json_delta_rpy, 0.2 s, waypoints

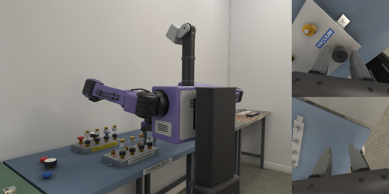R 377 -344 181, 0 0 -100, -73 -68 0, 38. L 283 48 66, 0 -1 -100, -73 -68 0, 44. Base. Camera -654 812 405, 79 -62 -6, -62 -79 0

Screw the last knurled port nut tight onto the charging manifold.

{"right": {"position": {"x": -0.1, "y": 0.3, "z": 0.6}, "rotation": {"roll": -0.4, "pitch": -0.2, "yaw": -0.4}}, "left": {"position": {"x": 0.2, "y": 0.0, "z": 0.3}, "rotation": {"roll": 0.0, "pitch": 0.0, "yaw": 34.0}}, "base": {"forward": 0.2, "left": 0.0, "turn_left": 0.0}}
